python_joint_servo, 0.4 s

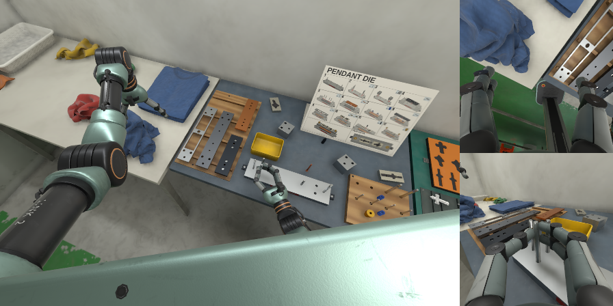R joints -23 -1 79 -24 34 110, 443 -181 92, 97 23 -5, 23 -97 -1, 5, tips 0 -11 145, 12 11 146, -12 11 146. L joints 51 0 48 0 -99 90, 657 238 218, 0 0 -100, 0 -100 0, 126, tips 0 75 145, 12 -74 147, -12 -74 147. Torso joints 863. Base. Camera 120 -9 807, 50 -7 -87, -14 -99 0
right.servo_j([-0.409, -0.009, 1.380, -0.421, 0.594, 1.913])
right.gripper.move(0.005)
right.move_thumb(0.000, -0.011, 0.145)
right.move_index(0.012, 0.011, 0.146)
right.move_middle(-0.012, 0.011, 0.146)
left.servo_j([0.893, 0.000, 0.835, -0.001, -1.727, 1.571])
left.gripper.move(0.126)
left.move_thumb(0.000, 0.075, 0.145)
left.move_index(0.012, -0.074, 0.147)
left.move_middle(-0.012, -0.074, 0.147)
torso.move(0.863)
base.move(0.000, 0.000, 0.000)

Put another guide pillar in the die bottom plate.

right.servo_j([-0.391, -0.010, 1.333, -0.404, 0.621, 1.893])
right.gripper.move(0.000)
right.move_thumb(0.000, -0.002, 0.141)
right.move_index(0.012, 0.004, 0.144)
right.move_middle(-0.012, 0.004, 0.144)
left.servo_j([0.892, 0.000, 0.836, -0.001, -1.728, 1.571])
